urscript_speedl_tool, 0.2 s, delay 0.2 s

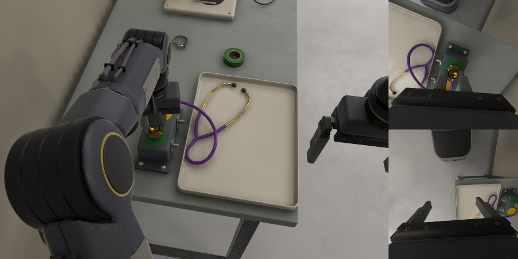R 260 469 269, 0 100 0, -99 0 12, 110. L -68 635 437, -1 100 0, -99 -1 -10, 26. Camera 1533, 3 83 56, 100 -3 0

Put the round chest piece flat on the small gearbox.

speedl(in_tool([0.000, 0.000, 0.000, 0.00, 0.00, 0.00]), a=5) # right
rq_move(0) # right
speedl(in_tool([0.000, 0.010, 0.041, 0.04, -0.02, 0.00]), a=5) # left
rq_move(255) # left
